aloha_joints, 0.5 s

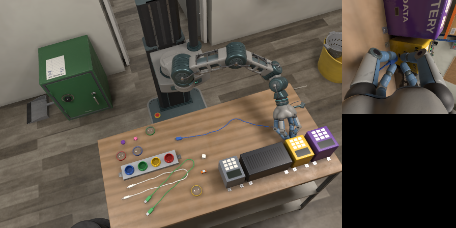R joints -8 -64 64 69 54 18 90, 634 431 841, 79 -5 -61, 38 -74 55, 22, tips 0 -23 157, 18 0 155, 0 18 155, -23 0 156. Torso joints 554. Base. Camera 1169 -155 2186, -53 4 -84, 26 96 -12
[-0.141, -1.110, 1.116, 1.207, 0.938, 0.309, 1.564, 0.14, 0.000, -0.023, 0.157, 0.018, 0.000, 0.155, 0.000, 0.018, 0.155, -0.023, 0.000, 0.156, 0.554, 0.000, 0.000, 0.000]

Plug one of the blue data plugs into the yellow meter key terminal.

[-0.171, -1.088, 1.134, 1.184, 0.971, 0.326, 1.575, 0.13, 0.000, -0.021, 0.157, 0.019, 0.000, 0.155, 0.000, 0.019, 0.155, -0.019, -0.001, 0.155, 0.554, 0.000, 0.000, 0.001]
